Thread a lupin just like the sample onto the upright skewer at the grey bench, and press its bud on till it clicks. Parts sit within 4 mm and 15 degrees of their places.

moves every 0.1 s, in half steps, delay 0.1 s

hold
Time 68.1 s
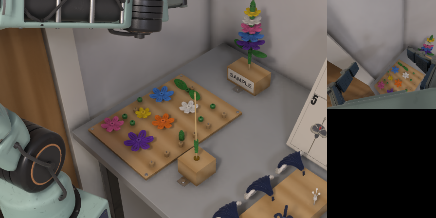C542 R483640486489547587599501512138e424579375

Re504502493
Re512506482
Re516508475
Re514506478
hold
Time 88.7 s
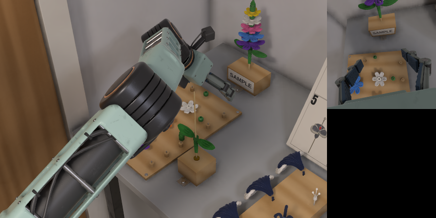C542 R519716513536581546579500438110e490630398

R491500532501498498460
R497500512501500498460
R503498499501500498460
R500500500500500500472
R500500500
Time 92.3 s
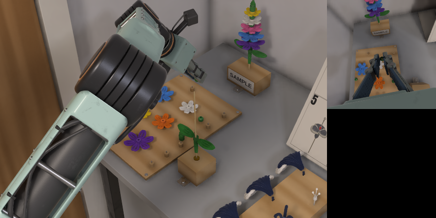C542 R511694497539580546577500436012e486607382

R476440423496504502500
R476440423498506503500
R478440424
R478440424497504501500
R482442421497504501500
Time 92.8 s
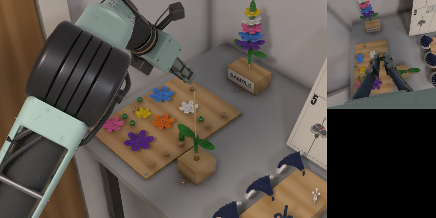C542 R504678476540580545574501433012e477590362

R489446417e442454420
R502458423499502502500e449466429
R516476434499504502500e462480444
R522492455
R523500472
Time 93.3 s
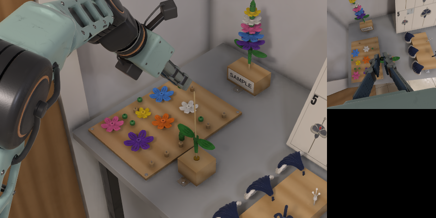C542 R503665455541581543573500431012e462579343

R516504486
R508502495
hold
hold
hold
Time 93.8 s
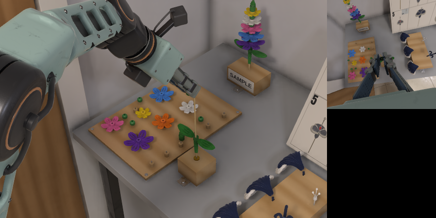C542 R506665451541581543572500431012e462578340

R501500503
R503500507
R503502509
R505502508
R505500508
R505500508
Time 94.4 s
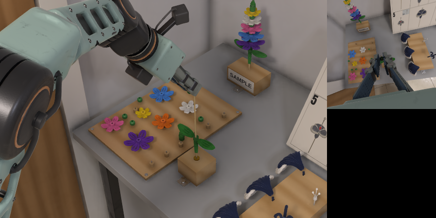C542 R507666453541581543572500431012e463579342

R505500508
R505500508
R505500508
R503502509
R502502508
